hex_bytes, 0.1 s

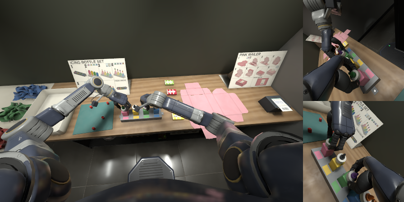R -40 592 365, 0 100 0, -51 0 86, 27, tips 15 26 124, 24 68 125, 6 68 125, -10 41 58, -21 40 52. L -190 593 353, -1 100 0, -99 -1 13, 27, tips 15 -26 124, 24 -68 125, 6 -68 125, -9 -41 57, -21 -41 52. Base. Camera 710, 0 82 57, 100 0 0

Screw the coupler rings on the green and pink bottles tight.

80180C7F37F680BA76DF280080080080980D8018008008007F580B7F48008008007FE7F57FF8077FDA73DE5800800800800800800800800800800800800800800800800800800
